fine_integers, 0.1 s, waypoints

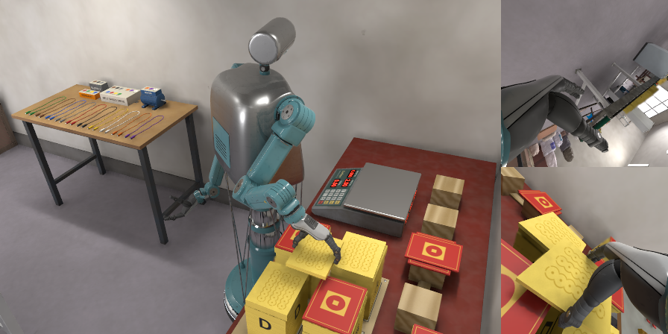R -80 -577 1028, 0 -3 -100, 62 -78 2, 96, tips 15 -22 117, 21 112 121, 4 111 122. L -379 236 740, -92 2 39, 39 1 92, 96, tips 15 12 123, 21 -106 124, 4 -106 125. Base. Camera -570 -1357 1933, 30 78 -54, 91 -40 -7
-7995,-57693,102805,29409,10200,-115,9600,1537,-2199,11750,2137,11207,12150,406,11137,12209,-37929,23622,73952,8883,-9280,-13712,9600,1517,1197,12310,2120,-10566,12424,411,-10619,12530,0,0,0

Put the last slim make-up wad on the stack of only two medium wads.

-12553,-58082,103468,29528,10223,-181,9600,1498,-1962,11833,2120,10705,12352,405,10928,12257,-37915,23635,74014,8881,-9280,-13712,9600,1517,1197,12310,2120,-10566,12424,411,-10619,12530,-86,-43,-1
